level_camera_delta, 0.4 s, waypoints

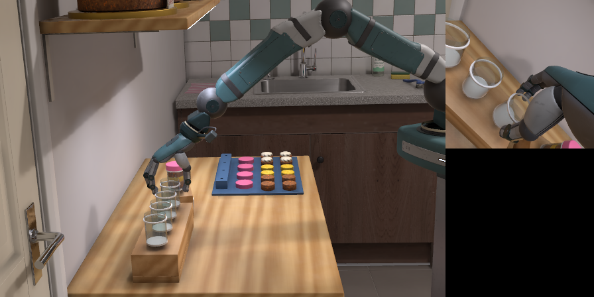R -149 521 1561, 0 100 0, -100 0 -6, 60, tips 15 9 124, 21 84 125, 4 84 125. Base. Camera 643, -1 26 96, 100 3 0

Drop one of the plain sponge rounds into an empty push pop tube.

R506462505500500500490t500505500i500495500m500495500 B500500500
